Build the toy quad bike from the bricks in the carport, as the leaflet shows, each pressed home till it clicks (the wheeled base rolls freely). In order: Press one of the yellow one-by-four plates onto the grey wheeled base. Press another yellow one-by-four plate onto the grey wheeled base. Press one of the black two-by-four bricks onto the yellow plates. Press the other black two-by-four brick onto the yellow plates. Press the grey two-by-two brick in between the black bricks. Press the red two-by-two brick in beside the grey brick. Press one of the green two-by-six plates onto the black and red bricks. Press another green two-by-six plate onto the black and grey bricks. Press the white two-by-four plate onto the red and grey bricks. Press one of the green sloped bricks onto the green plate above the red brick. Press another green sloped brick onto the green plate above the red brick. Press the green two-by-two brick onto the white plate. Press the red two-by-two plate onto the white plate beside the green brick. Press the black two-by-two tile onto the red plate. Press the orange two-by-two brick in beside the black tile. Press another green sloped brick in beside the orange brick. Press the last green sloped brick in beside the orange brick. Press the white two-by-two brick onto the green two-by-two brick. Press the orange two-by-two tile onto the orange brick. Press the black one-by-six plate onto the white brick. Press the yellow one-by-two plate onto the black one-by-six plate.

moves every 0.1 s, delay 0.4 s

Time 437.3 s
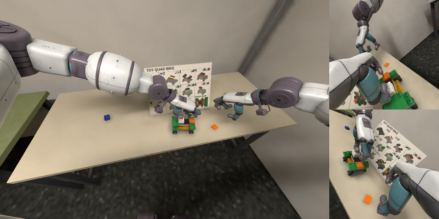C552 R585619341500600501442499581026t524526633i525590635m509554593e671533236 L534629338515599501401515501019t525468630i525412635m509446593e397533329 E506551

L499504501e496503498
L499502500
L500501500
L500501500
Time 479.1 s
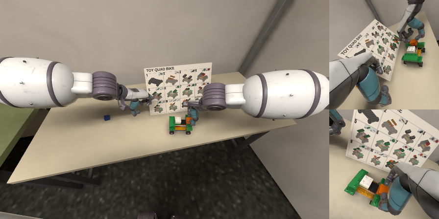C552 R541630337493597478504522598013t524534634i526580636m509555580e647536283 L474620346500600501433501425026t524474634i525410635m509446593e352533290 E506551

hold
R500501498e499497501
R500501497
R500500499
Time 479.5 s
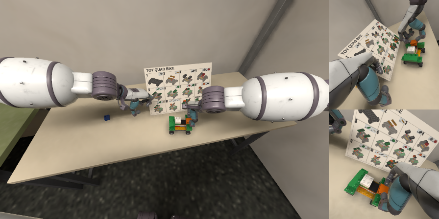C552 R541631336494598481505519598013t524534634i526580636m509555580e647537283 L474620346500600501433501425026t524474634i525410635m509446593e352533290 E506551

R500500501
R500500500
R500501499501500500500
R500501498504500500500
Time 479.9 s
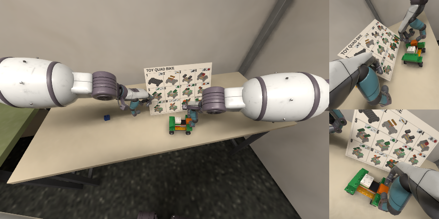C552 R541631335494598481505519598013t524534634i526580636m509555580e647537283 L474620346500600501433501425026t524474634i525410635m509446593e352533290 E506551

R500501497507500500500
R500501497508499500500
R500501498508499500500
R500502498508500500500
